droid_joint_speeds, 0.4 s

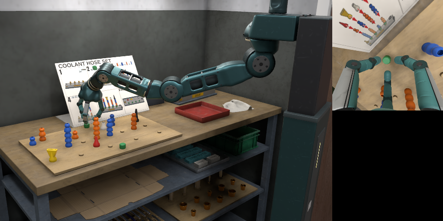R joints -30 64 46 -25 -64 -150, 700 290 56, 21 0 -98, -98 -2 -21, 37, tips 0 -27 152, 24 14 152, -23 13 152. Torso joints 558. Base. Camera -364 1250 548, 54 -78 -31, -82 -57 2

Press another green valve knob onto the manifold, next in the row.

[0.01, 0.07, -0.26, -0.04, 0.18, 0.09, 0.75, 0.000, 0.000, 0.000, 0.000, 0.000, 0.000, 0.000, 0.000, 0.000, 0.000, 0.000, 0.000, 0.000]
